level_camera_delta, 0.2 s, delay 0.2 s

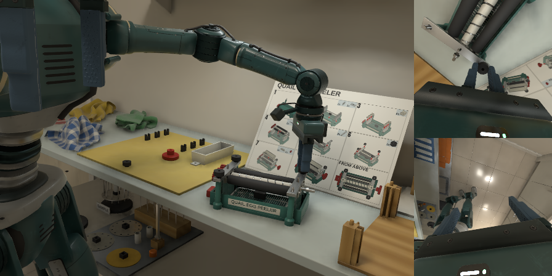R -123 61 358, 0 100 0, -16 0 -99, 110. L 258 347 964, 1 100 -1, -4 1 100, 24. Base. Camera 1304, 1 28 96, 100 -4 0

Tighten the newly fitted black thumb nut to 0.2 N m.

R500500500 L500500500501545500476 B500500500
